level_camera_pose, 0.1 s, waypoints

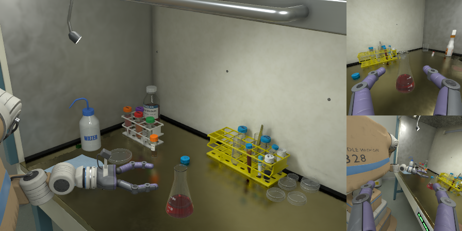R -119 441 411, -36 13 92, 92 -11 38, 126, tips 0 -74 146, 0 74 147. L -57 571 863, 98 7 16, 16 0 -99, 84, tips 0 51 146, 0 -51 147. Camera 697, 0 41 91, 100 -1 0
R470610353464513592592489538126t500500500i500500500 L486643466598507516516500401084t500500500i500500500

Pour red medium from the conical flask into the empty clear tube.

R470617353464513592592489538126 L486650466599507515515500401084
